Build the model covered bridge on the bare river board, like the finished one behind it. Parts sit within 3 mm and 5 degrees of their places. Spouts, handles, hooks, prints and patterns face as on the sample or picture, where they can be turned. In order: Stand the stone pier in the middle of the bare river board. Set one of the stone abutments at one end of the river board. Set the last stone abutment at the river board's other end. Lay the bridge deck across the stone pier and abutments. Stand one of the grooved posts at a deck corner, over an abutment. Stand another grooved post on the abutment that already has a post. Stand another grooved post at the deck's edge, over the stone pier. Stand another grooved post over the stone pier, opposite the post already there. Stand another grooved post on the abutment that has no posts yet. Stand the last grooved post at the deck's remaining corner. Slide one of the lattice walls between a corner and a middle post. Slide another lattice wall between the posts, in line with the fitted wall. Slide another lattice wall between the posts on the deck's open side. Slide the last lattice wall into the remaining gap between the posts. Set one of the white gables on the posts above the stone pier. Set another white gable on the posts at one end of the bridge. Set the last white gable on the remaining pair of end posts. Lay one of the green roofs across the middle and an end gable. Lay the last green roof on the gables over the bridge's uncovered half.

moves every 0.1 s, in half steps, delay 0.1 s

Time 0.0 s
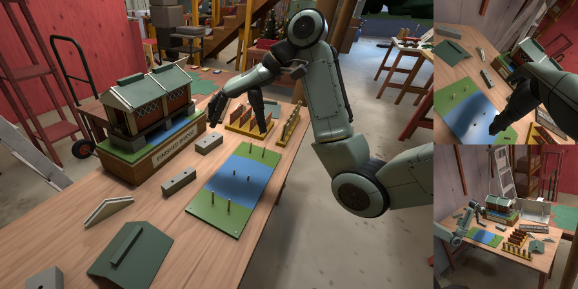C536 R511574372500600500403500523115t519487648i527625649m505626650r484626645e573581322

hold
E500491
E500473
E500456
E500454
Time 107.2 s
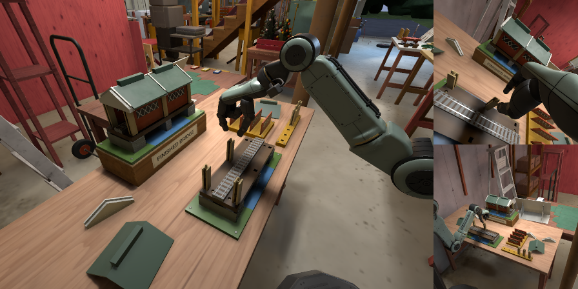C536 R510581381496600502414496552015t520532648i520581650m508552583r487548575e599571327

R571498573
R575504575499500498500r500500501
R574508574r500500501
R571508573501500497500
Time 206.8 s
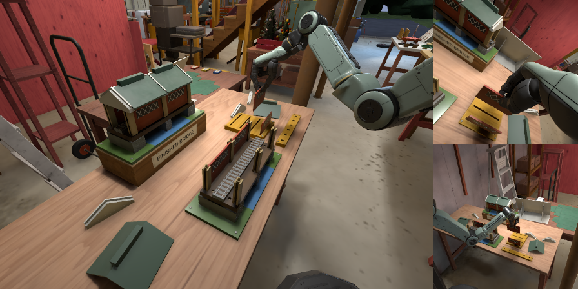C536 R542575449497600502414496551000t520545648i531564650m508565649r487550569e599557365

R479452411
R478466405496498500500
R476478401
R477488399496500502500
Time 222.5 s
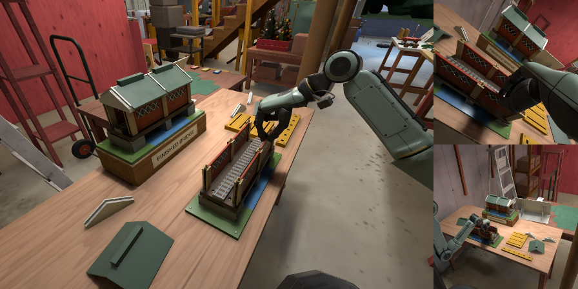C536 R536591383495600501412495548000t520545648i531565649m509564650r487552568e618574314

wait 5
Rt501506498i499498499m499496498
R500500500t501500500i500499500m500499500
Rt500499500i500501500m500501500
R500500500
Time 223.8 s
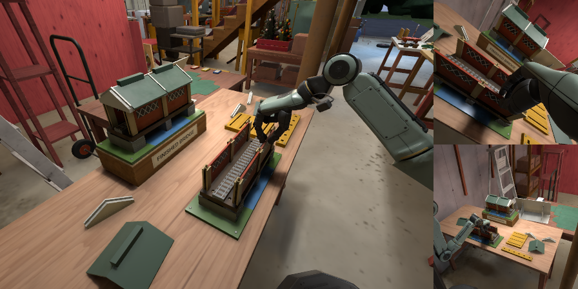C536 R536591383495600501412495548005t520543648i531567650m509567650r487552568e619574313

R477444492498502501500t500496500i500505500m500506500r500498506
R453444485495504503500t500494500i500507500m499507500r500499506
R427472474491504505500t500491500i500510500m499509500r500499506
R407500466489506506500t500492500i500509500m499508500r500499506
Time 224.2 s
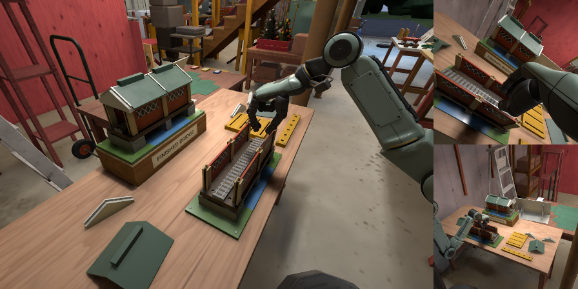C536 R529580380493600499413494550018t520537649i531574649m509575650r487550574e613573319

R399512464489508506500
R399514464490508507500r500499503
R401516465489508508500
R401516465489508508500
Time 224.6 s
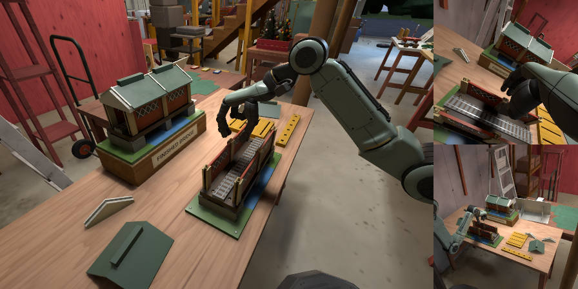C536 R507583372489599491417495555031t520531648i531581650m508581650r487549579e604572323

R400516466490508507500
R399516464490508507500
R399516464490508510500
R401516465490508510500
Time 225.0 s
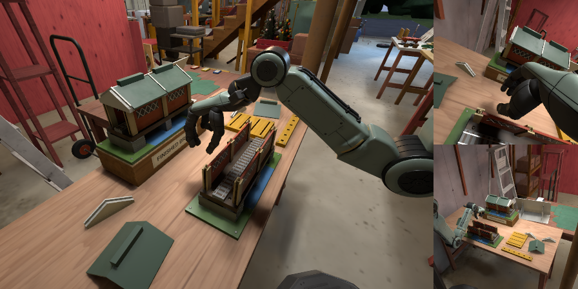C536 R487586364484598485420496560032t520531648i531582650m508581650r487548579e593569326

R401514465490508507500
R400514466490508507500
R400516466490508510500
R400518463490508510500
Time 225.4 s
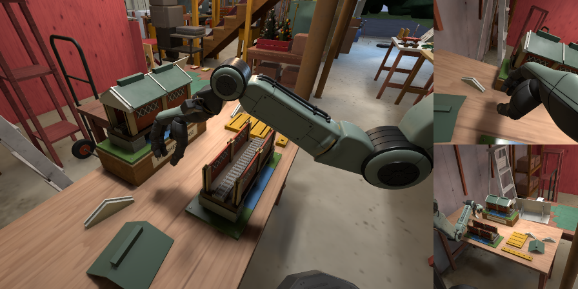C536 R461589355477595477424498565032t520531649i531582650m508581650r487548579e579565327

R400516463490510507500
R401514465490510507500
R402514467491508509500
R408518468491508509500
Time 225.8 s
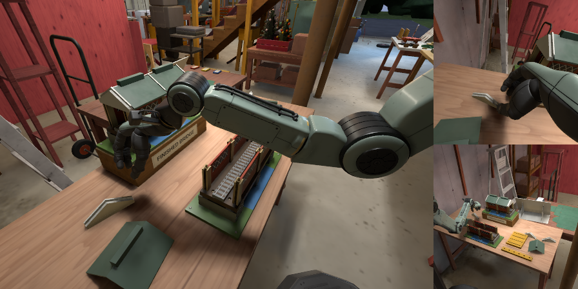C536 R438593347471591471429499570032t520531649i531582650m508581650r487548579e564557326

R425532475492508507500
R445546482494506506500
R469548489
R490544499
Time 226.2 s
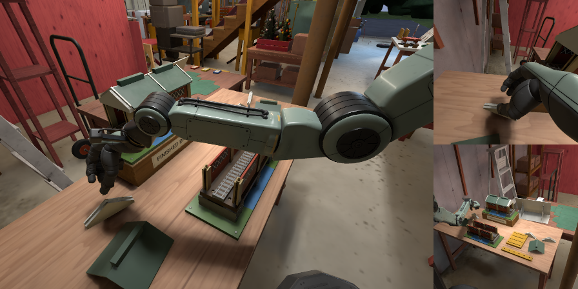C536 R423600341466589468432501573032t520531649i531582650m508581650r487548579e551547325

R501528502
hold
R501502502
hold
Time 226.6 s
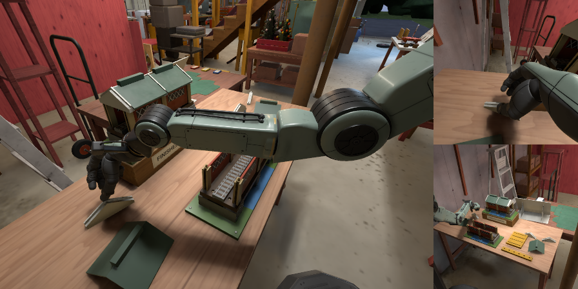C536 R422605341466588468432500573032t520531649i531582650m508581650r487548579e550546325

hold
hold
R501516502
R501532502
R500540500
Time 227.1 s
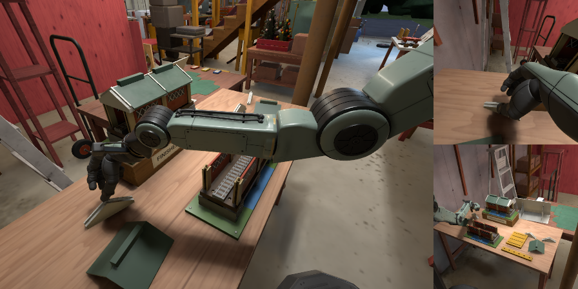C536 R422607341466588468432500573032t520531649i531582650m508581650r487548579e549545325

R500542500t500502500m500498500
R500542500t500505500i500496500m500495500
R500538500
R500528500t500504500m500495500
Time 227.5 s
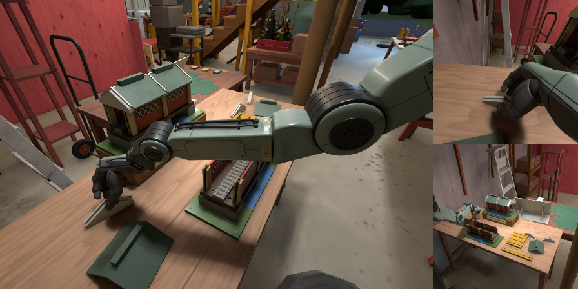C536 R422616341466588468432500573029t520532649i531581650m508579650r487548579e547543326

R500518500t500504500i500496500m500495500
Rm500495500
Rt500504500i500496500m500495500
Rt500504500i500496500m500495500
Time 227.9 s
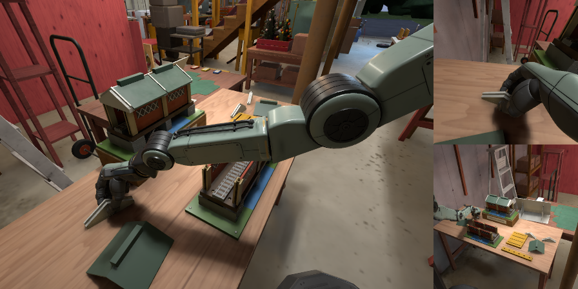C536 R422621341466588468432500573018t520537649i531576650m508573650r487548579e544540326

Rt500499500m500500499
Ri500496500m500501499
Rt500503499i499500500m500497499
Rt500509498i499499500m500495499r500500499
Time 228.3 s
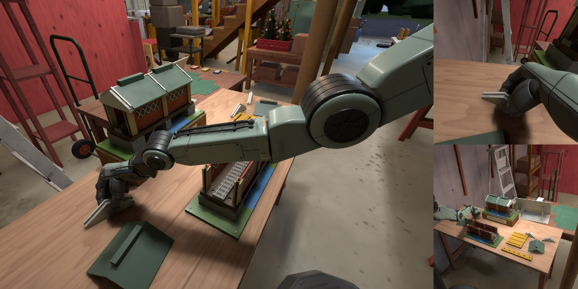C536 R422620341466588468432500573016t520536649i531572650m508572650r487548579e544540326

Rt501514497i499498499m500493498r500500496
R501498502t501514496i499496498m500493497
R501482502t501512497r500500496
R501460502t500511497i500495498r500500497
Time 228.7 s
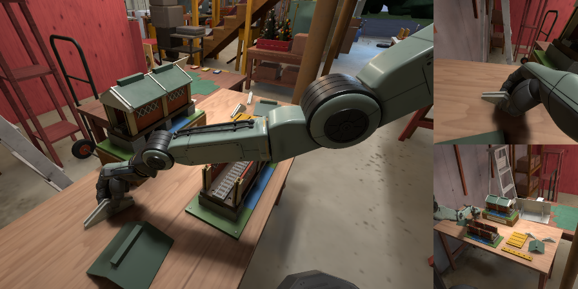C536 R422620341466588468432500573013t520539649i530573650m508571650r487548576e544540326

R508448502r500500497
R515442503r500501497
R521442505r500501497
R533444510500506500500
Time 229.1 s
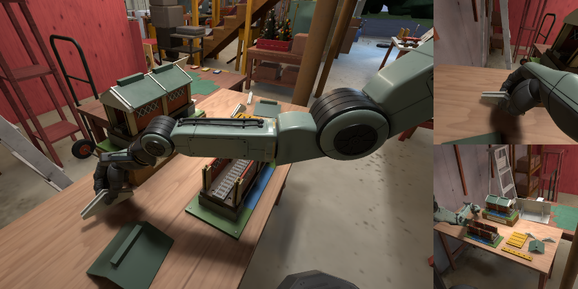C536 R424610342465588468432500574013t520539649i531572649m509571650r487549573e551547325

R544448515500516500500r500501497
R557456517498526501500
R569464517498532501500
R579466521499534498500i499496499m499492497r500501498
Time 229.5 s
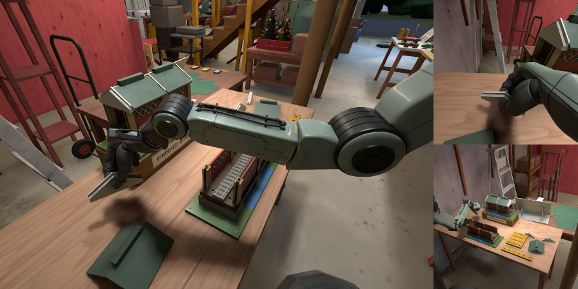C536 R433598345461588473441500581013t520539649i531572649m509571650r487550569e561555324

R587464526499536498500
R591464530500536500500
R593464529501534497500
R595464528501536497500
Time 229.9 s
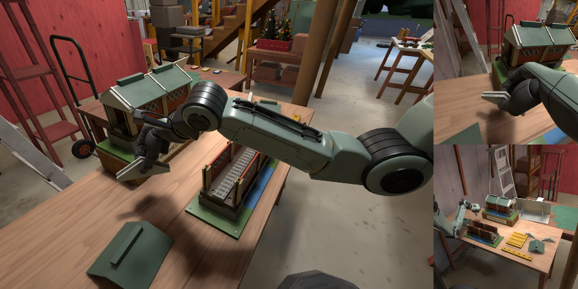C536 R452590351455588484465500594013t520539649i531573649m508571650r487551567e574563320

R592464527499536498500
R590464528499536498500
R590462528501536497500
R592462527501534497500
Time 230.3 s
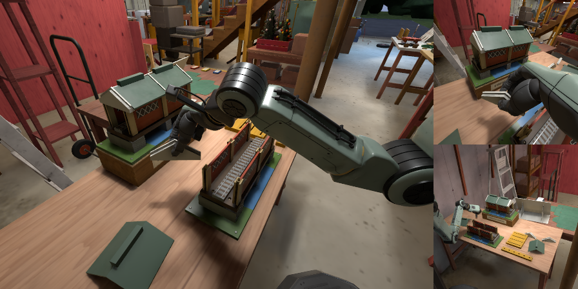C536 R473581358452588496492500600013t520539649i531573649m508571650r487551567e584568319

R590464528501534497500
R591464530501536497500
R590462528500538500500
R585466527499536498500
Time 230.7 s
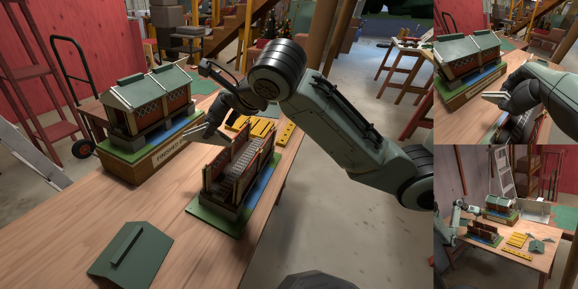C536 R494573365453588509519500598013t520539649i531573649m508571650r487551567e591570318

R575472525501536497500
R561484519501534497500
R548500517501528497500
R541528517502516499500
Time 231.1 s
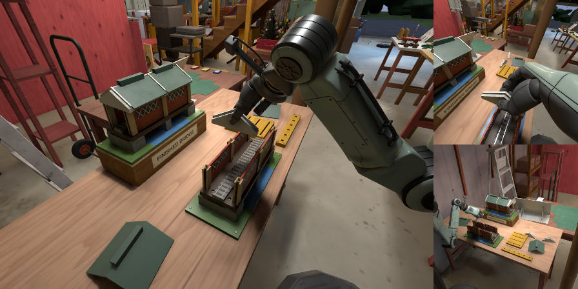C536 R511566370457588520544501590013t520539649i531573649m508571650r487551567e593570318

R537554514
R524554507499502498500
R508540502
R500524500
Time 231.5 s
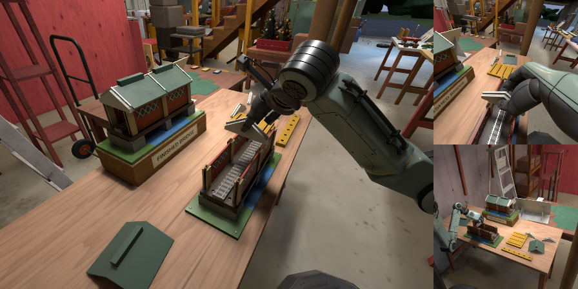C536 R519575373459588524551500586013t520539649i531573649m508571650r487551567e602572317

hold
hold
hold
hold
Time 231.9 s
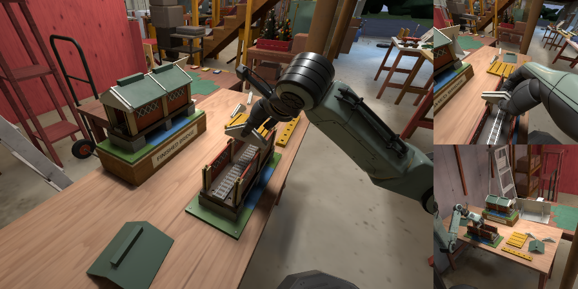C536 R519579373460588524551500586013t520539649i531573649m508571650r487551567e603572317

hold
hold
R498500501502498499500
R498502501504496498500
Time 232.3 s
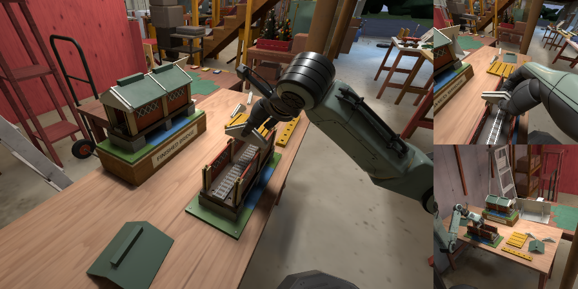C536 R519579373460588524551500586013t520539649i531573649m508571650r487551567e603572317

R500504500503496496500
R499504498501496497500
R497502499501496497500
R498502501503496496500
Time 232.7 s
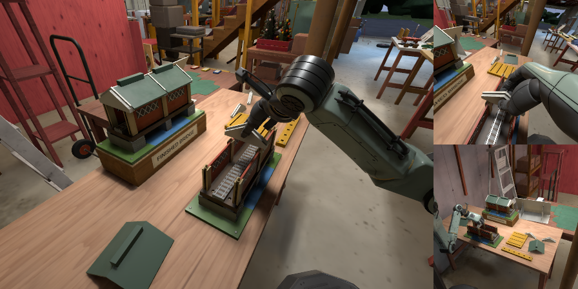C536 R519579373461589524548498588013t520539649i531573649m508571650r487551567e604572316

R500506500t499511497m499491496r500501500
R500508500502498499500
R500510500
R499512498
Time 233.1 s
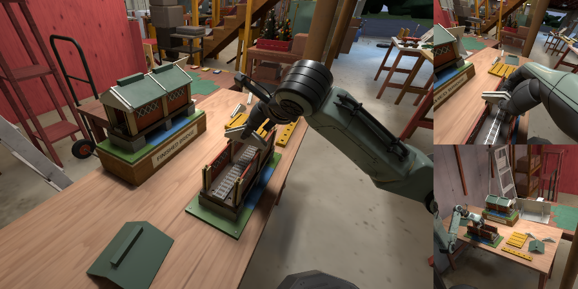C536 R519581373462589524546495589013t520539649i531573649m508570650r487552567e604573316

R499514498
R500514500
R500510500
hold
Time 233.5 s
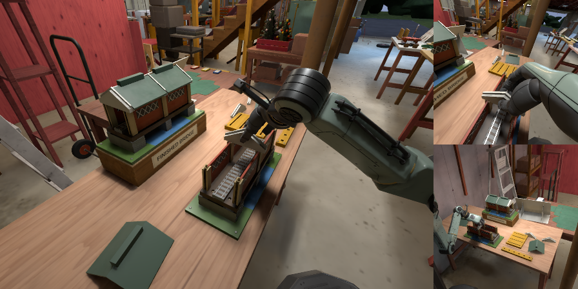C536 R518583373462589525546495589013t520539649i531572649m508570650r487552567e606573316

hold
hold
hold
R500502500499500498500t499505498i500498499m500496498
R500500500t499500500i500499500m500499500
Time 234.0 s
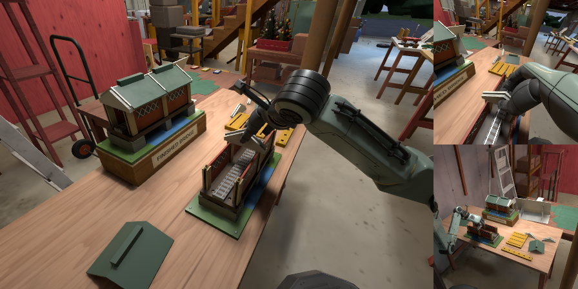C536 R518584373462589525546495589013t520539649i531572649m508570650r487552567e606573316

Rt500499500i500501500m500501500
hold
R500500500t500499500i500502500m500501500
R500496500i500502500m500501500
R500478500t500495500i500505500m500506500r500500501
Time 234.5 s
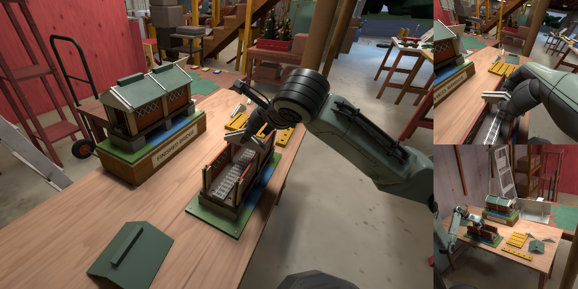C536 R518583373462589524546495589017t520537649i531574650m508572650r487552567e606573316

R500456500t500499500i500502500m500504500r500498503
R500432500t500497500i500504500m500506500r500498505
R500420500t500497500i500505501m500506500r500499506
R500432500r500499507
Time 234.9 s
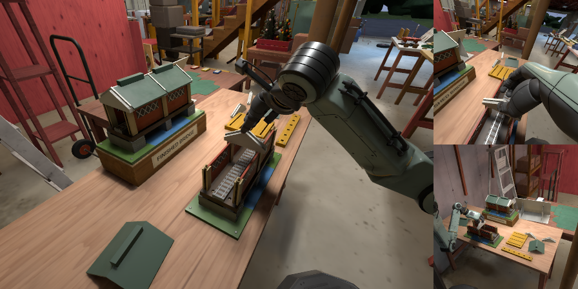C536 R519572373462589524546495589025t520534649i531578650m508578650r487550571e601572317

R498454501i500502500r500499506
R501476502r500498505
Rr500499503
hold
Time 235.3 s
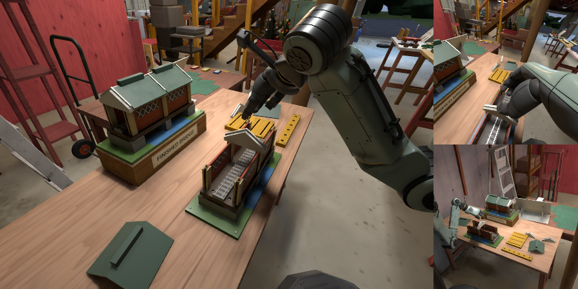C536 R518563373462589524546495589031t520531649i531581650m508582650r487548578e594570318

Rr500500501
hold
B507500495
B519500487
R498502505 B531499477
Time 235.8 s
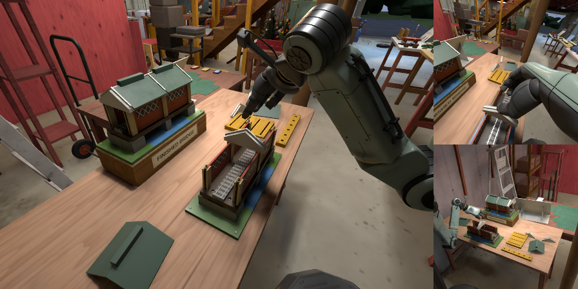C536 R519563375463589525547495588031t520531649i531581650m508582650r487548580e594571319

R500504512 B540499469
B548498465
B552498462
B552498463
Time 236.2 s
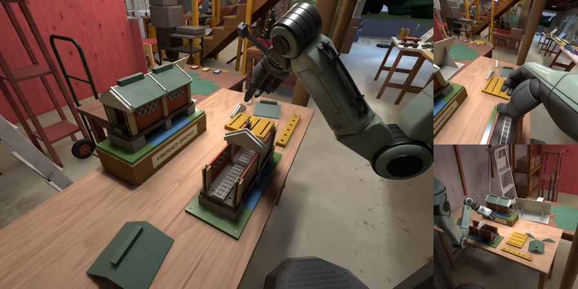C536 R525563405465589528555495583031t520531649i531581650m508582650r487548580e594571339

B549498466
B543499470
B535499476
B523499483
